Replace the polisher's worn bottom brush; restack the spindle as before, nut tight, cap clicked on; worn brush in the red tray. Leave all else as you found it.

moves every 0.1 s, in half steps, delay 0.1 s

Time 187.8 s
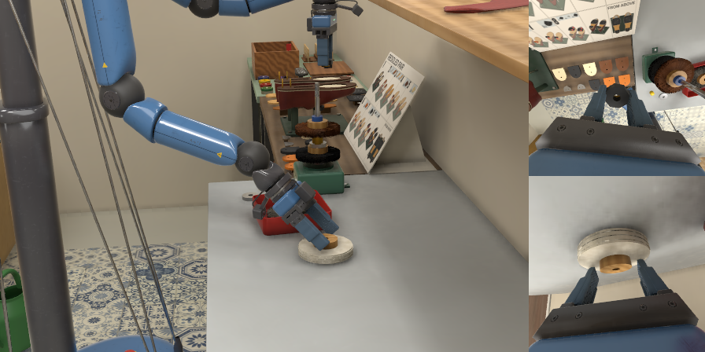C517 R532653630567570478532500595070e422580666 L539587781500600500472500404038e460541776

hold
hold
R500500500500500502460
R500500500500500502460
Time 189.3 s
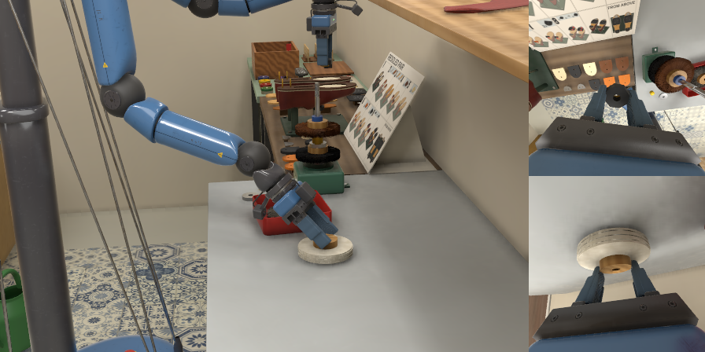C517 R531653630567571478532500595048e422580666 L539587781500600500472500404038e460541776

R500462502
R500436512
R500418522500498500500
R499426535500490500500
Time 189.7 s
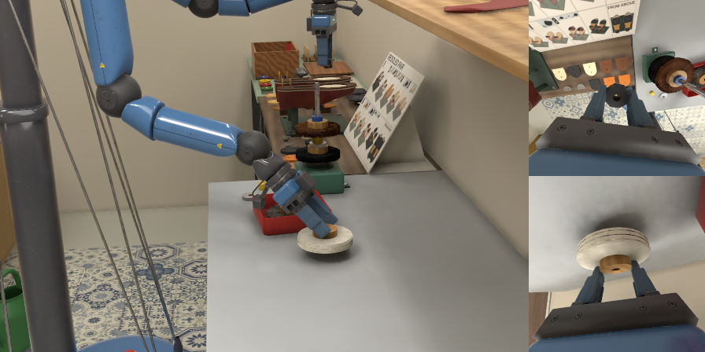C517 R531642632567571478532500595049e417580668 L539587781500600500472500404038e460541776

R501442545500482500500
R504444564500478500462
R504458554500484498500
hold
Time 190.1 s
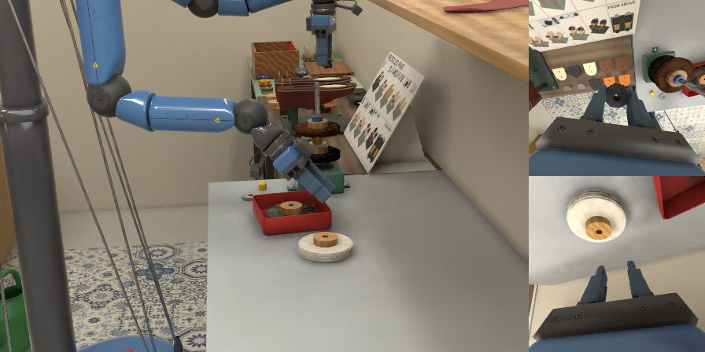C517 R532628643569571486519500598038e413580669 L539587781500600500472500404038e460541776

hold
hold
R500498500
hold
